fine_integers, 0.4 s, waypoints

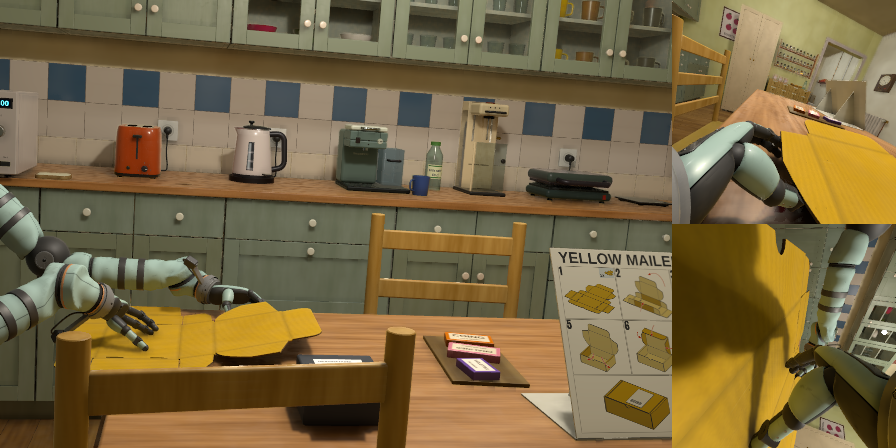R 563 -31 11, 77 3 -64, 0 100 5, 81, tips 10 -11 103, 16 89 104, 4 89 105. L 751 139 18, 34 -85 -40, -94 -33 -9, 53, tips 11 -7 105, 18 -72 105, 3 -73 105. Base. Camera 738 -1514 460, 11 98 -14, 99 -10 8
56335,-3069,1060,310,22628,526,8060,986,-1145,10265,1597,8916,10408,388,8898,10497,75139,13874,1781,17933,-13486,12488,5319,1130,-660,10472,1761,-7215,10549,330,-7264,10532,0,0,0

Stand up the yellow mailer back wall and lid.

56410,-3063,204,291,22674,530,8060,1595,-932,10373,2013,8859,10381,393,8918,10494,75026,12479,2345,17801,-13471,12471,5418,1429,-560,10372,1761,-7232,10549,331,-7284,10535,4,0,0
